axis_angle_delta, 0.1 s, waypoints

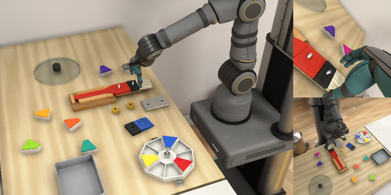R 372 -146 61, 0 0 -100, -4 -100 0, 68, tips 13 -1 105, 18 79 105, 3 80 106. Base. Camera 716 878 843, -27 -73 -63, -94 35 0

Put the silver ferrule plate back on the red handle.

position: -1.8 4.8 1.6; rotation: 0.21 0.67 -0.72 0.2; thumb: 0.0 0.1 0.0; index: 0.0 0.0 0.0; middle: 0.0 0.0 0.0
base: 0.0 -0.1 0.0
